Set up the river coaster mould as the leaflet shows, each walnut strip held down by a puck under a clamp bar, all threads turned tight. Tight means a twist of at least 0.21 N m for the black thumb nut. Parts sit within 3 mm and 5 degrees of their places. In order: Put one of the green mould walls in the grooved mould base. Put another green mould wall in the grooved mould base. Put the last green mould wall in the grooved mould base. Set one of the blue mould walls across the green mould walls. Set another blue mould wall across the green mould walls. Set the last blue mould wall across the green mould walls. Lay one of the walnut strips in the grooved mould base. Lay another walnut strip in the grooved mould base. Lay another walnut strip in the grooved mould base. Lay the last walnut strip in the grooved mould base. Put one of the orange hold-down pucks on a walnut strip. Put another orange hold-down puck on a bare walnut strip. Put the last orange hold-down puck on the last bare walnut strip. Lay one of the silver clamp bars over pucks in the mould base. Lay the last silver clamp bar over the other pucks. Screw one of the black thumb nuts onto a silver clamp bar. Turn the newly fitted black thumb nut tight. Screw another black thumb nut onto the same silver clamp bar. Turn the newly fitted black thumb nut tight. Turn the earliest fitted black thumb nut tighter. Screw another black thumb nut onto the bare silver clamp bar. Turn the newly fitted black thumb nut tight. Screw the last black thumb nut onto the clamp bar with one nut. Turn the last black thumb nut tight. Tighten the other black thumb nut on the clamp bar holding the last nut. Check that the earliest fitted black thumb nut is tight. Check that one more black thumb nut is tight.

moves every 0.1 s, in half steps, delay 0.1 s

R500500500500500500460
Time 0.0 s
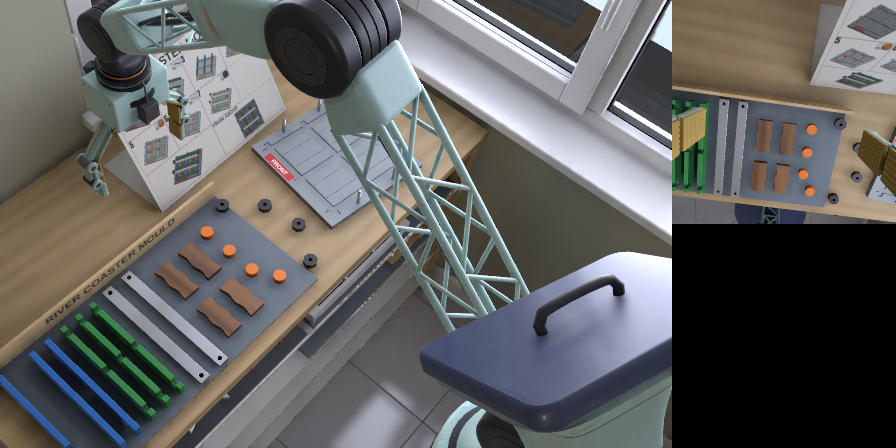C556 R437800478500600500564500577176e516653417

R500500492500500500460
R501500479500500500460
R502500456
R505500433500500500460
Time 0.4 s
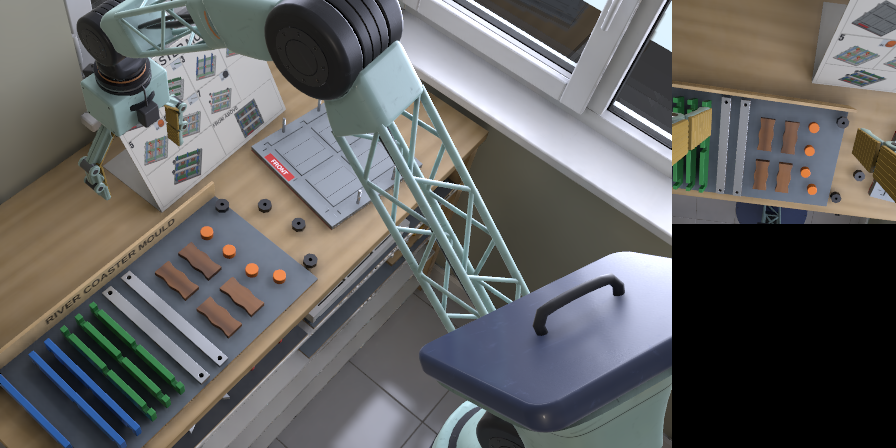C556 R437800474500600500564500577152e516651414

R506498410500500500460
R507498396500500500460
R508500390500500498460
R508500390498500498460
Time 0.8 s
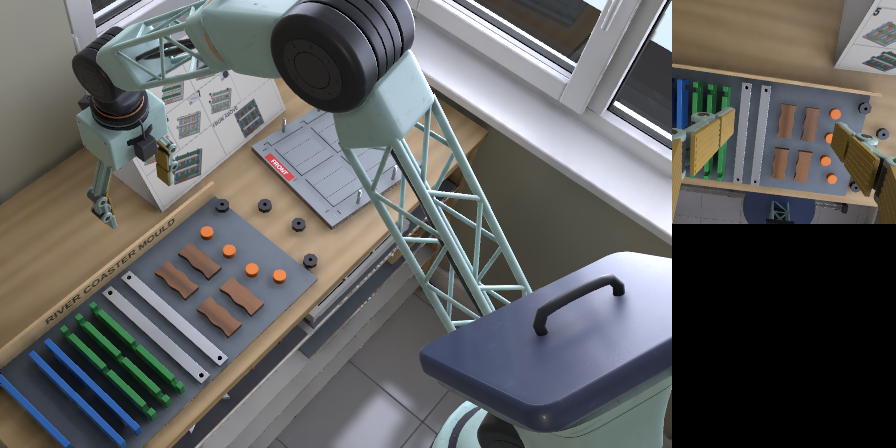C556 R438800456499600501564499577115e518645405

R508500390498500498460
R508506390496500499460
R508518392496500499460
R508532398496500499460
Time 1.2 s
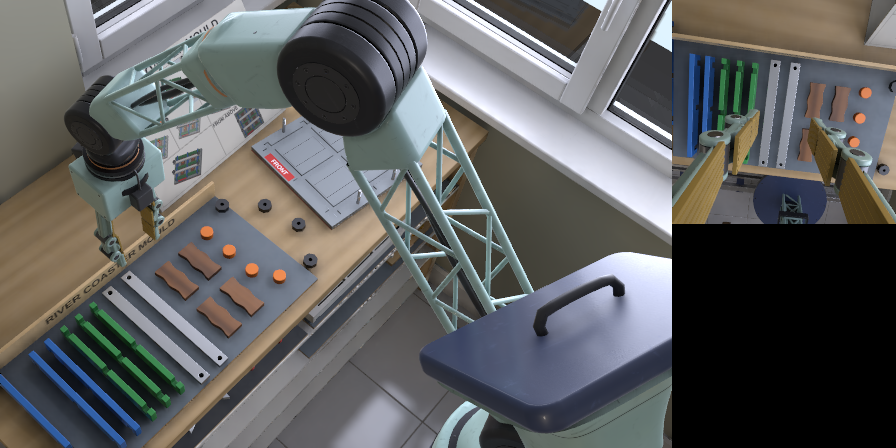C556 R440802430500600502564499577050e520638390

R507548404496500499471
R505566415
R505582431
R503594450
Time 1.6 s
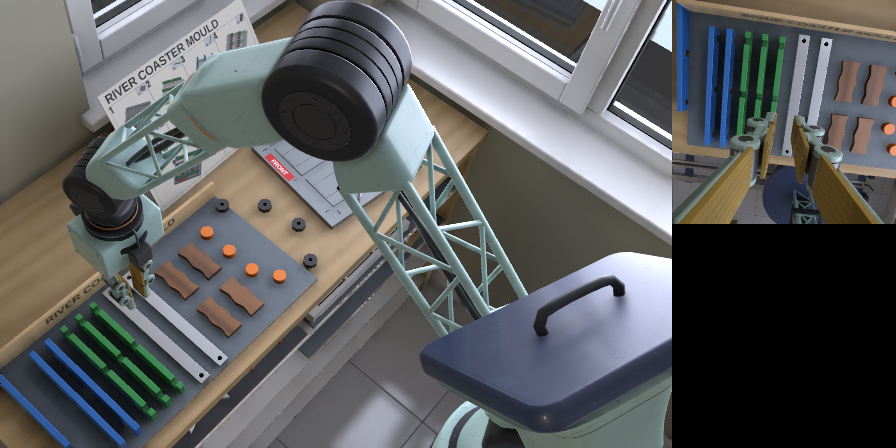C556 R442812413500600501564499577021e516639384

R503594469
R502584481
R500566490
R499550496
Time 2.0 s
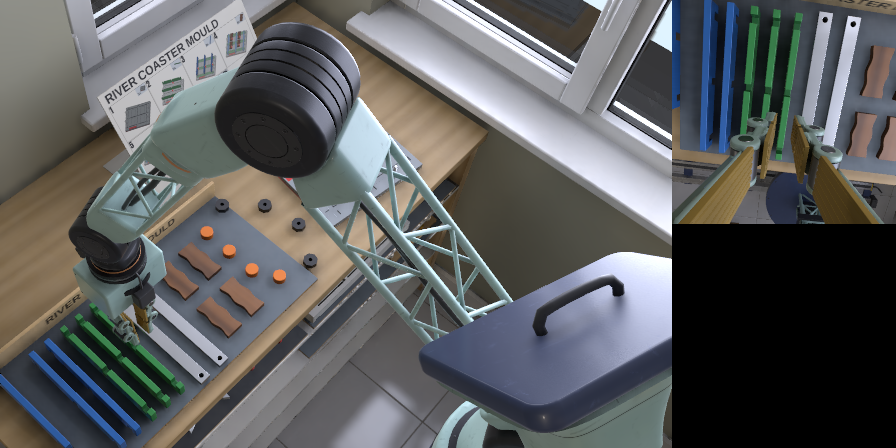C556 R442832407501600500564499577021e503649385

R502532500
hold
R502502500
R500500500
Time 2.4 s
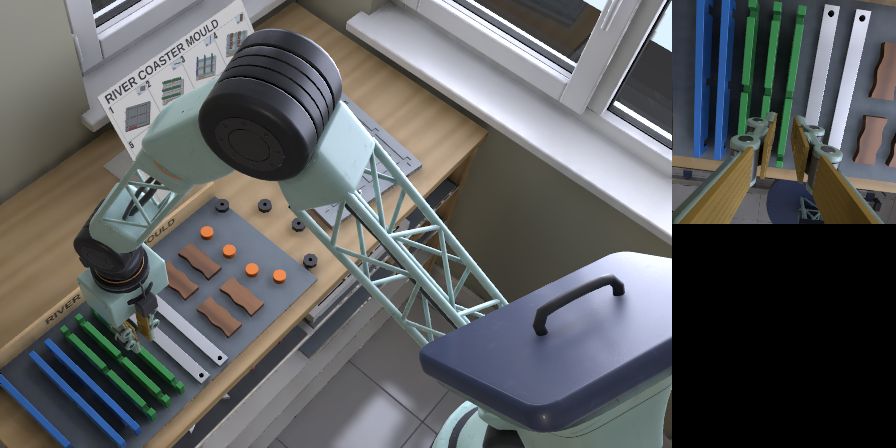C556 R442836406500600500564500577021e500652386

hold
R500504500
R500520500e500518498
R500538500e500536498
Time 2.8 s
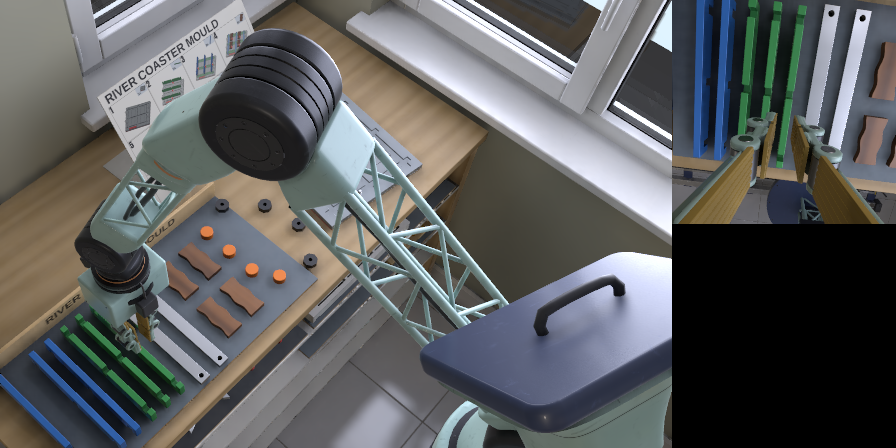C556 R442837406500600500564500577021e500652386

R500546500e500546498
R498538500e503540497
R500526500e503528497
hold
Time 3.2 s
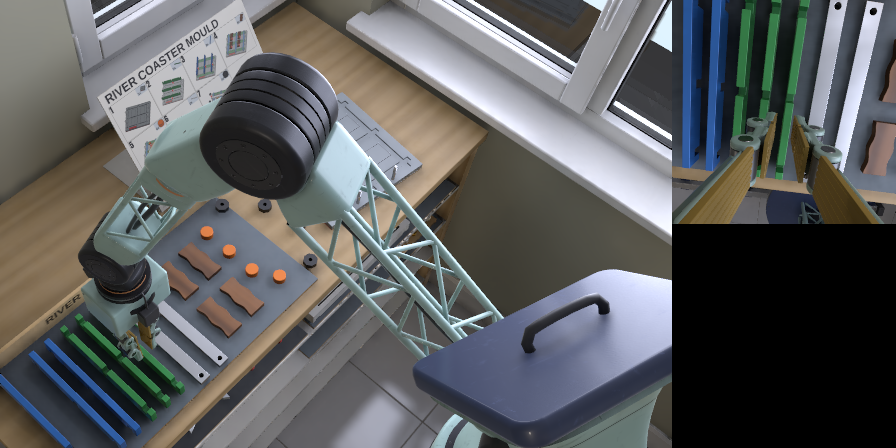C556 R442847406500600500564500577021e500661386

hold
hold
hold
hold
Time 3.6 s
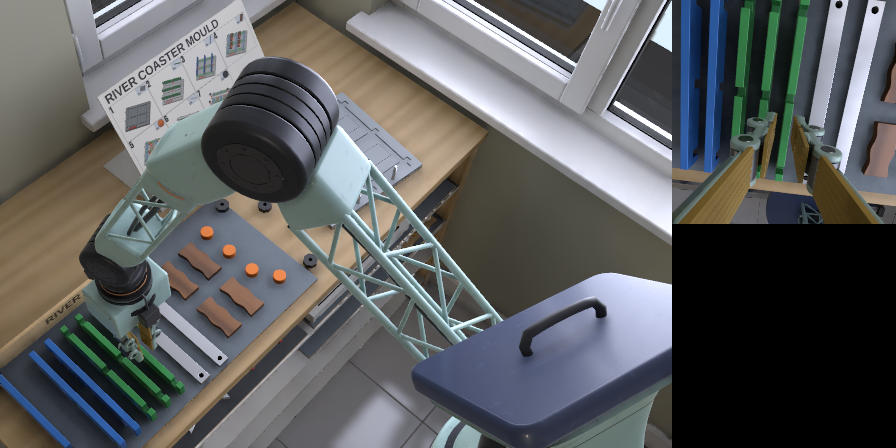C556 R442847406500600500564500577021e500661386

R501512504
R504526507
R503540505
R502544502
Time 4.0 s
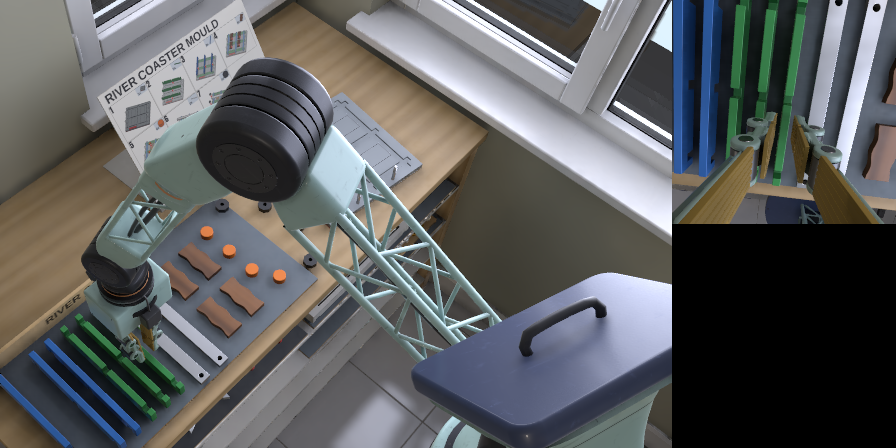C556 R443851407500600499564500577021e498664388

R500538500
R498526500
R500512500
hold
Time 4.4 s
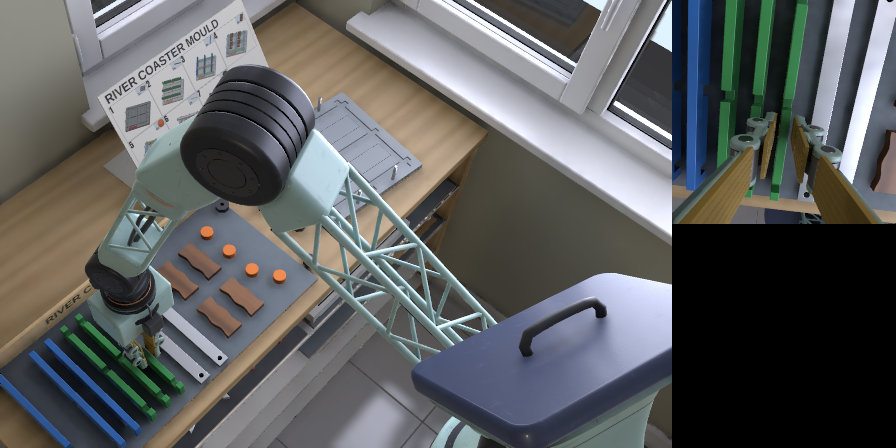C556 R443857407500600500564500577021e494668389

hold
hold
R498500500502500500479
hold
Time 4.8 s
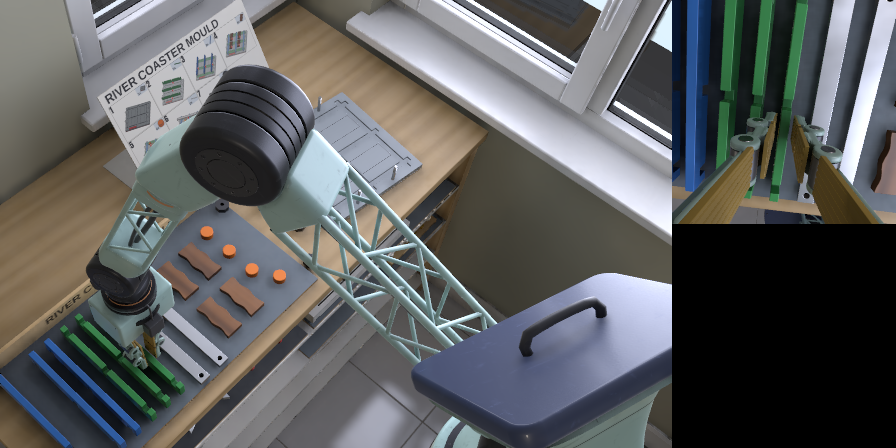C556 R443857408500600500564500577021e494668389

hold
hold
hold
hold
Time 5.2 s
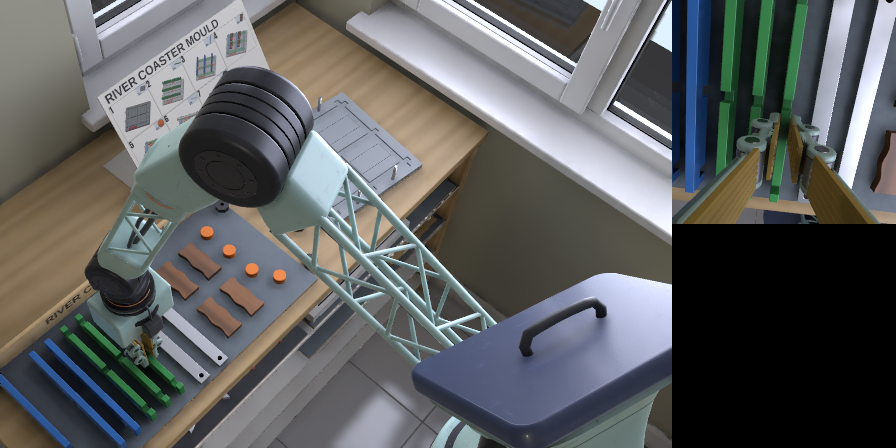C556 R442857408500600500564499577011e494668389

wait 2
R500486500
R502468502
R510444510
R522434524
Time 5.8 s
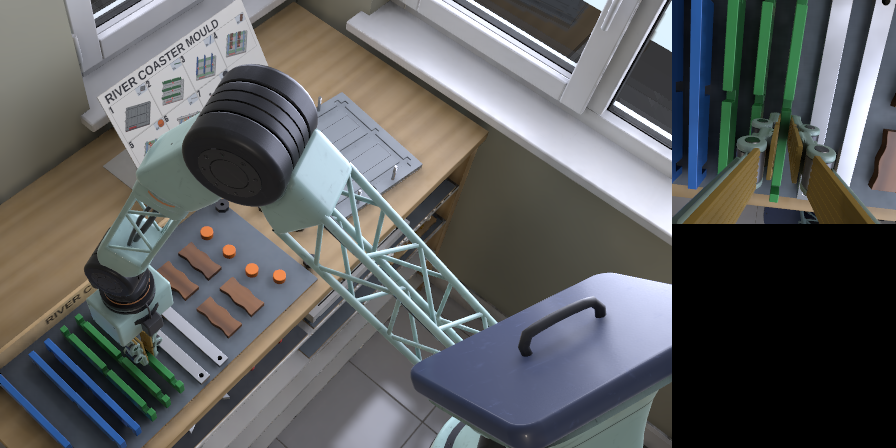C556 R443853408500600501564499577011e498664388

R540438548498502500500
R555452570
R564470582500502498500
R566480585502502498500
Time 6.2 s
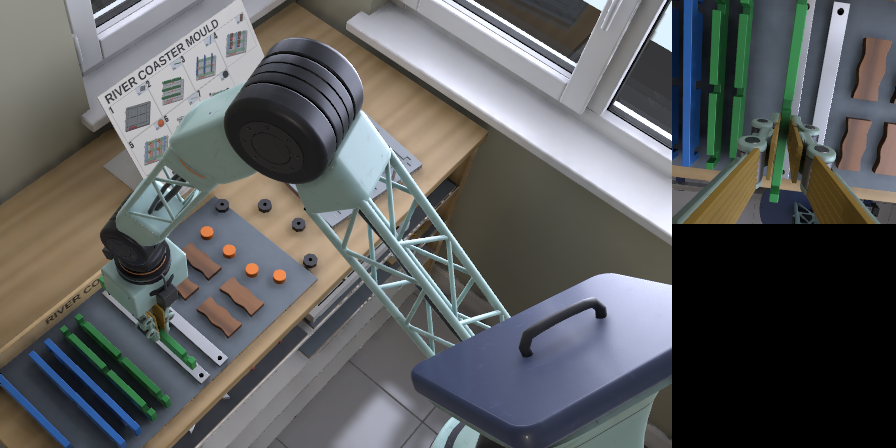C556 R450842417499600500565501576011e508657392

R569490587
R571496587502502498500
R569498587503504497500
R569500587
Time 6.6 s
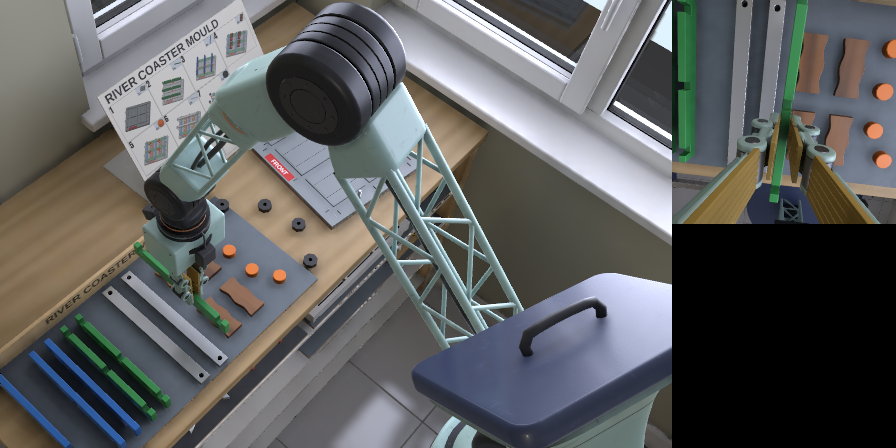C556 R466839437499600499566502575011e520654406

R569500587503502497500
R569500589503502497500
R569500589
R569500587503502497500
